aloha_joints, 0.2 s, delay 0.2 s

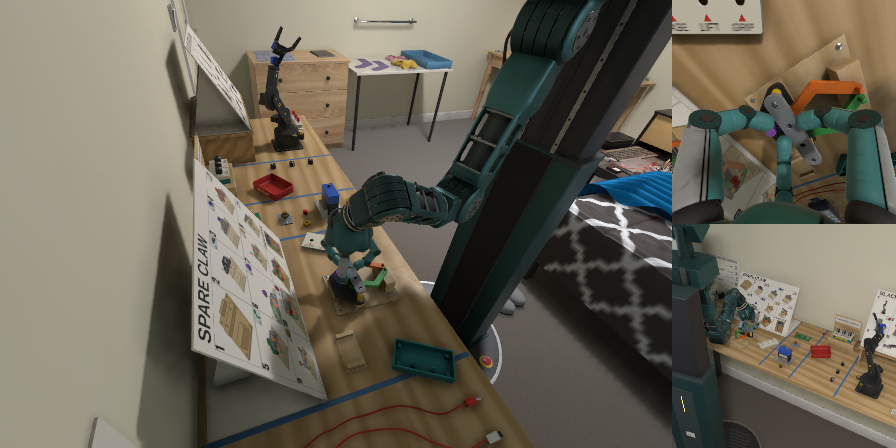R joints -8 16 104 -41 -108 -116, 466 -13 53, -1 1 -100, -29 96 1, 26, tips 0 -21 135, 20 12 135, -16 9 135. Torso joints 670. Base. Camera 736 353 565, -42 -65 -64, -86 51 5
[-0.142, 0.278, 1.808, -0.718, -1.878, -2.030, 0.17, 0.000, -0.021, 0.135, 0.020, 0.012, 0.135, -0.016, 0.009, 0.135, 0.670, 0.000, 0.000, 0.000]

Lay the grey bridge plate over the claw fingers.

[-0.142, 0.270, 1.790, -0.713, -1.858, -2.012, 0.07, 0.000, -0.020, 0.135, 0.015, 0.009, 0.133, -0.014, 0.007, 0.134, 0.670, 0.000, 0.000, 0.000]
